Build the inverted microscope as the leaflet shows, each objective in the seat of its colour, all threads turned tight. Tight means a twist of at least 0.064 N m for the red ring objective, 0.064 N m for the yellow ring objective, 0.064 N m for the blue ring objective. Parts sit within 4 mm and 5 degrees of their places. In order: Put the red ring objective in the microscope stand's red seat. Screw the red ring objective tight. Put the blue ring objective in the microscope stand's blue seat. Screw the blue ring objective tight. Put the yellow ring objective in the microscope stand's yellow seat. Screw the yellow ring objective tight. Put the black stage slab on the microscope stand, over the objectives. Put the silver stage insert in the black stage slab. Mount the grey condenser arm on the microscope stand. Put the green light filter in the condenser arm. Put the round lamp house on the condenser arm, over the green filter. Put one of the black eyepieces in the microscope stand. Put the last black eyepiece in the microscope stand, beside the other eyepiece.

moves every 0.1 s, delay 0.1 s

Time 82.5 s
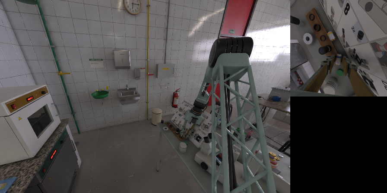C522 R592671432474597497593524472033e588498364

hold
hold
hold
hold
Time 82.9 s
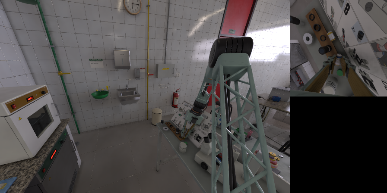C522 R592671432474597497593524472023e588498364

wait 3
R500496500500499500500
R500492499500498500500
R498488497500492500500
R494486496500485500500
R490486494500477500500
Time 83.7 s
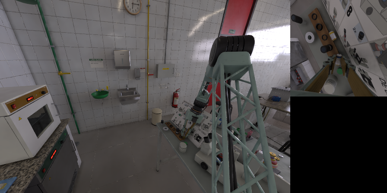C522 R592667431474597495595524481023e586495362

R487487492500469500500
R485489490499465500500
R484490490498464501500
R483491490497464501500
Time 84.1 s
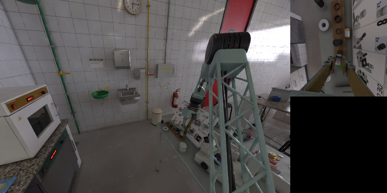C522 R586661427479597485593524527023e578494363

R484491490497463502500
R487492492496463503500
R490493494495464503500
R493496496494465503500
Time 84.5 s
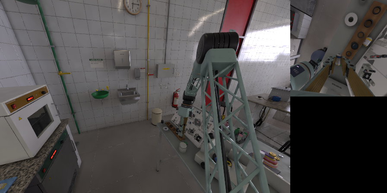C522 R579657423489595471563529572023e570494365

R496496497494465503500
R498497499493465504500
R498497499491465504500
R498498499490465504500
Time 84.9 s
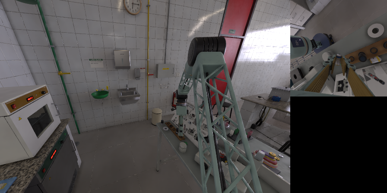C522 R578656422503592460515539591023e562498371

R498497498489465504500
R499497498488466504500
R498498499487467505500
R497499499485468505500
